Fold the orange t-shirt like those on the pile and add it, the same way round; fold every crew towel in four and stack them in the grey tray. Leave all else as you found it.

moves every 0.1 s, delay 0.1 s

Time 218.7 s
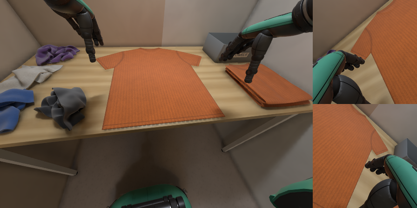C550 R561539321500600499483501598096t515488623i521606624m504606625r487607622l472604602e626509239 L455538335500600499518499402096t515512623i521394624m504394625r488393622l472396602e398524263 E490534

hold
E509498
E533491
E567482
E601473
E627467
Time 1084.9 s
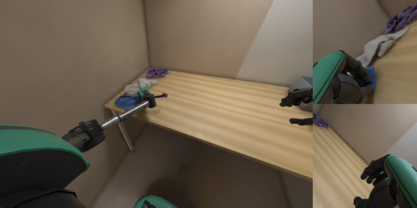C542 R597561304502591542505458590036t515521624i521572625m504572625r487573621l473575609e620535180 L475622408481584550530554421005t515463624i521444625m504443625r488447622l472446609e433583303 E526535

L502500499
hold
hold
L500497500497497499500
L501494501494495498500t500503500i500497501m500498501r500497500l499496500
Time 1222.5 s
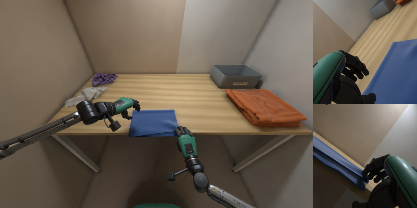C541 R529627325490564576491423563054t515512624i521582625m504582625r487582622l473584610e605591227 L474598342520593530439536429037t515480624i521427625m504427625r487426622l472425609e385563256 E500534

R501504499503502500500 L534500522498512508500
R499503499503502500500i499500500 L536502521498512507500
R500503499504502500500 L538504520498513507500
R500502500504502501500m500499499 L539505519498513508500
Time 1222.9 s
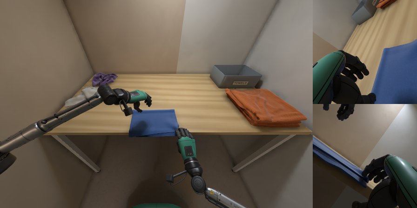C541 R529628325491560579493420560053t515512624i521581626m504581626r487582622l473584610e603593227 L487598352514596523424525441037t515480624i521427625m504427625r487426622l472425609e398565272 E500534

L540506518498512508500
L540507517498512507500
L538508515498512507500
Ri500501499 L536509513499511507500
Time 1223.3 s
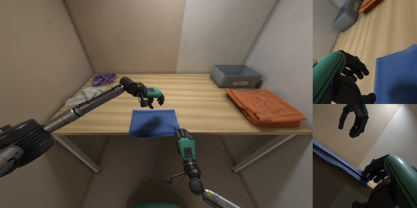C541 R529628325492557582495418557053t515512624i521581626m504580625r487582622l473584610e601594226 L503601359507598518412514455037t515480624i521427625m504427625r487426622l472425609e416565285 E500534

Rm501500499 L533513511500509507500
L530516510501507506500
Rm501500500 L526519508501505504500
L521518506501504503500
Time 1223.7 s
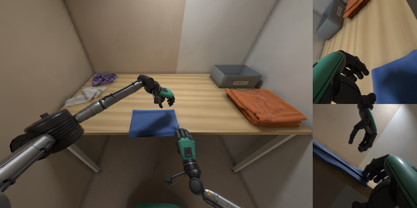C541 R529628325492557582495418557053t515512624i521581625m504581625r487582622l473584610e601594226 L517606364500599516405505468037t515480624i521427625m504427625r487426622l472425609e434562292 E500534

L516516505501503503500
L513513504501503503500
L509509502
L505506501
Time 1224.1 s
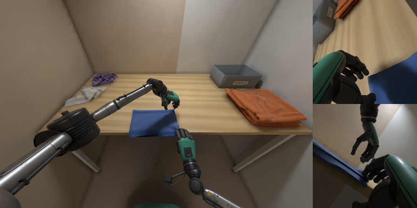C541 R529628325492557582495418557054t515512624i521582625m504581625r487582622l473584610e601594226 L524613367496599516404501473037t515480624i521427625m504427625r487426622l472425609e445562293 E500534

Ri500500501m500500501 L502503500500500500500
hold
L500499500
hold
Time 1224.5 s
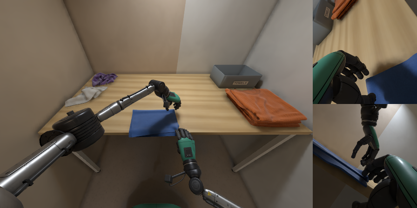C541 R529628325492557582495418557054t515512624i521582625m504581626r487582622l473584610e601594226 L525614367496599516404500474037t515480624i521427625m504427625r487426622l472425609e447562293 E500534

R499499500t500503500i499497500m500496500r500497500l500499500
R499497501t500508500i500492499m500491499r500491500l500493500
R498494503i500491499
R497492505499500500500t500511499i500495499m500497499l500493499
R495492506498500500500t499500500i500499500m500498500l500501500
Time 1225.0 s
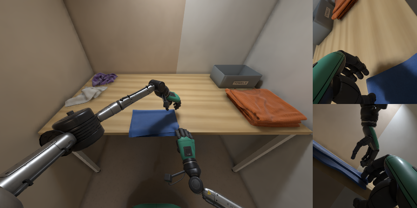C541 R529627326492557581495418557039t515519624i521574625m504574625r487574622l473577610e601594227 L525614367496599517404500473037t515480624i521427625m504427625r487426622l472425609e447562293 E500534

R495493508t500502500i500496500m500496500r500496500l500497500
R494495508t500502500l500496500
R495497508499500500500t500501500i500499500m500499500l500496500
R496498508t501517496i499493499m500496499r500496500l500494500
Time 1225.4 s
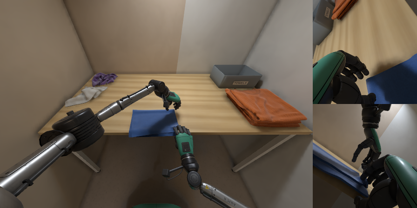C541 R527625329492559580495419559033t515522624i521571625m504570625r487571622l473574609e600595228 L525614367496599517404500473037t515480624i521427625m504427625r487426622l472425609e447562293 E500534

R498500506499500500500t500500501i500499500m500499500r500500499l500499500
R498502504t500504500i500497500m500498500r500497500l500496500
R499504501498500499500t501509498i500494499m500496500r500495500l500495500
R500505500
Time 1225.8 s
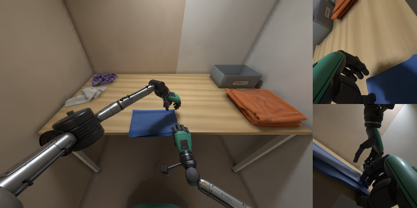C541 R526625331492560580495420560024t515529624i521568625m504568625r487568622l472570609e598596230 L525614367496599517404500473037t515480624i521427625m504427625r487426622l472425609e447562293 E500534

R500505499t500506498r500496500l500496500
R500505498499500500500t499497501i500499500r500497500l500497500
Rt499495502l500497500
Rt500495502i500500501
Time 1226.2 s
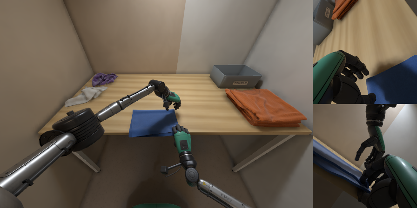C541 R526626331493561579494421561013t516536622i521564624m504566625r487562622l472565609e598596230 L525614367496599517404500473037t515480624i521427625m504427625r487426622l472425609e447562294 E500534

Rr500499500
Rm500497500r500498500l500499500
Rt500498500l500499500
hold
Rt500502499i500497499m501496499l500499500
R500502499t501514496i499492497m501493498
R500502498t501514496i499491497
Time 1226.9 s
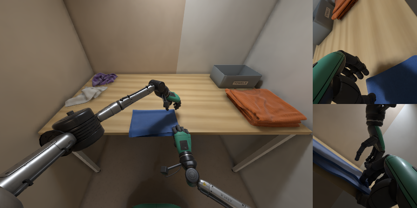C541 R526626331493561579494421561020t516531623i521565625m503566625r487559622l472562609e598596230 L525614367496599517404500473037t515480624i521427625m504427625r487426622l472425609e447562294 E500534

R500501496t501512497
R500500495t501507498i500492498m500494498
R500500495t501508497i500491498m500493498r500499500
R500500496t501509497i499490497l500499500
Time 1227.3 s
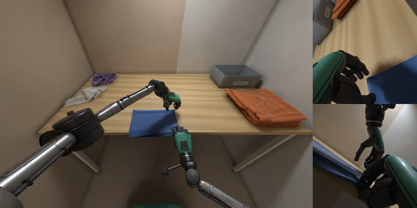C541 R526626330493561579494421561007t516541621i521563625m504564625r487559622l472561609e599596229 L525614367496599517404500473037t515480624i521427625m504427625r487426622l472425609e447562293 E500534

R500500497t501510496i499489497m501493498r500498500l500498500
R500500497t501510496i499488496
R500500497t501511495i500487496m501493498
R500500498t501512495r500499500l500499500
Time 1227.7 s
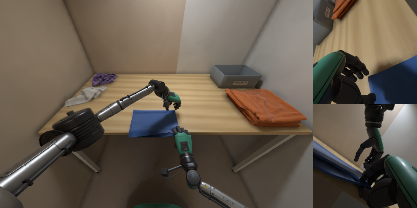C541 R526625329493561579494421561003t516543621i521562625m504562625r487558622l472559609e599595228 L525614367496599517404500473037t515480624i521427625m504427625r487426622l472425609e447562293 E500534

Rt501513495i499486496m500493498
R500501499t501514494m500493498r500499500l500499500
Rt501515493i499484495m501492497r500498500l500498500
Rt502517492i499483494m501491497
Rt502518492i499482494r500498500l500498500
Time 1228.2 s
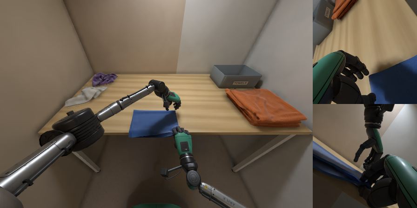C541 R526625328493561579494421561001t517545621i522561625m504559625r487556622l472558609e599595228 L525614367496599517404500473037t515480624i521427625m504427625r487426622l472425609e447562293 E500534

Rt502519490i498482493m500491496
Rt502520490i498481493m501490496r500498500l500499500
Rt502522489i498479492l500499500
Rt503522488m501490496
Rt503524487i499478491m501489495r500499500l500499500
Rt503525486i499477491l500498500
Ri500476490m501488495
Rt504526485
Rt505527484i501475490
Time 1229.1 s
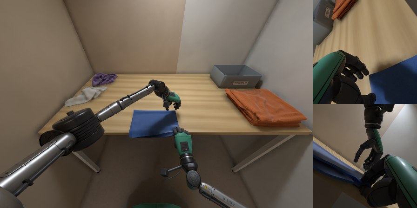C541 R525624328493561579494421561000t515546621i519561626m503558625r487552622l472554609e599595228 L525614367496599517404500473037t515480624i521427625m504427625r487426622l472425609e447562293 E500534

Rt505528483i501474489m502487494r500499500
Rt505529482
Rt505530481i499473488m501487494
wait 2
Rt504530481m501487494
Rm501487494l500499500
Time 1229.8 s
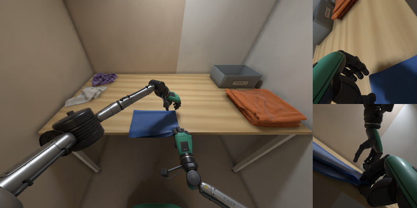C541 R526624329493561579494421561000t517546621i521561626m504557625r487551622l472554609e599595228 L525614367496599517404500473037t515480624i521427625m504427625r487426622l472425609e447562293 E500534

Rt504531481i498472488r500499500 L501500500
L503501499499501500500
L505503498498502501500
Rt504531480m501486493 L507506498497503501500
Ri498471487r500499500l500499500 L507508498497504501500e515494501
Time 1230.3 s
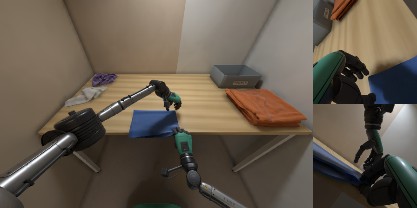C541 R526624329493561579494421561000t517547621i521561626m504557626r487551622l472553609e599595228 L526615366495599515403499475037t515480624i521427625m504427625r487426622l472425609e449562294 E500534

L506508498496504501500e515493501
L504508499497504501500e514494500
L502510499497503501500e514497499
L501510500e509497499
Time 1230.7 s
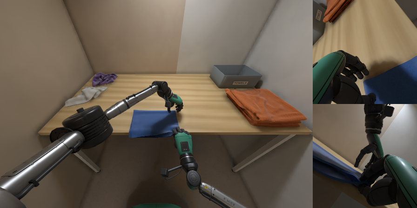C541 R526624328493561579494421561000t517547621i522561626m505557626r487550622l472552609e599595228 L529618366495599511402497479037t515480624i521427625m504427625r487426622l472425609e455560294 E500534

L500511500e504499499
L499509500e501500500
L499506500
hold
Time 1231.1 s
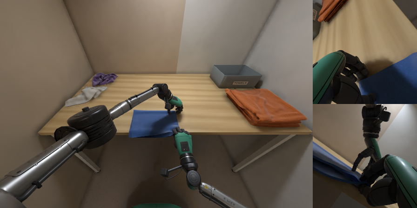C541 R526624328493561579494421561000t517547621i522561626m505557626r487550622l472552609e599595228 L529622365494599509402496482037t515479624i521427625m504427625r487426622l472425609e458559294 E500534

hold
hold
L498502500t500496500i500504500m500505500r500505500l500505500
L497502500t500495500i500505500e495498501
L496502500m500505500r500505500l500505500e494497502
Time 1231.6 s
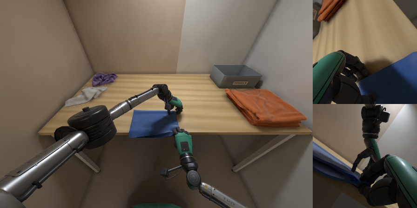C541 R526624329493561579494421561000t517547621i522561626m505557626r487550622l472552609e599595228 L529623365494599510402496482036t515479624i521428625m504428625r487427622l472426609e458559294 E500534

L497501500t500496500i500505500m500505500r500505500l500505500e495498502
L497501500t500497500i500505500m500505500r500505500l500505500e495500501
L497502500t500497500i500505500m500505500r500505500l500505500
L496502500t500496500i500505500m500505500r500505500l500505500
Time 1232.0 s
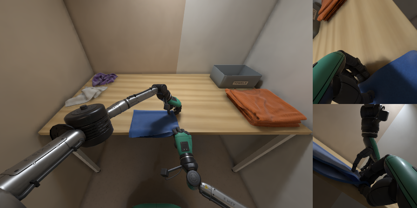C541 R526624328493561579494421561000t517547621i522561626m505557626r487550622l472552609e599595228 L527623365494599510402496482024t515474624i521434625m504435625r487434622l472433609e456558294 E500534

L497502500i500505500m500505500r500505500l500505500
L496502500t500497500i500506500m500505500r500505500l500505500
L496502500t500496501i500506500m500506500r500506500l500505500
L496503500i500506500m500506500r500506500l500505500
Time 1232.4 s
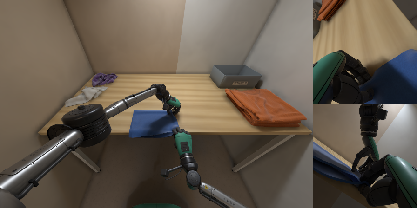C541 R526624329493561579494421561000t517546621i522561626m505557626r487550622l472552609e599595228 L526623365494599510402496482015t515470624i521439626m504440626r487440622l472439609e454559295 E500534

L496503500t500496500i500507499m500506499r500506500l500505500
L496503500t500493499i500509499m500506499r500506500l500505500
L496504500i500509499m500507499r500506500l500505500
L496504501t501498499i500503498r500505500l500505500
